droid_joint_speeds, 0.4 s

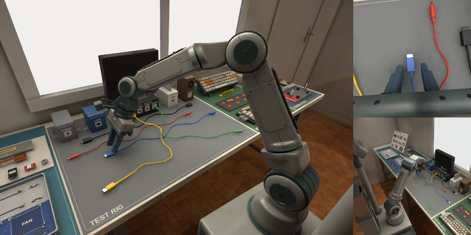R joints -11 30 32 95 7 46 -63, 485 385 37, -4 42 -91, 99 10 0, 32. Torso joints 340. Camera -73 477 505, 71 -45 -54, -51 -86 4

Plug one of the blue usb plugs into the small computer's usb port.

[-0.06, 0.07, -0.02, 0.03, -0.05, -0.09, 0.02, 0.71, 0.000]
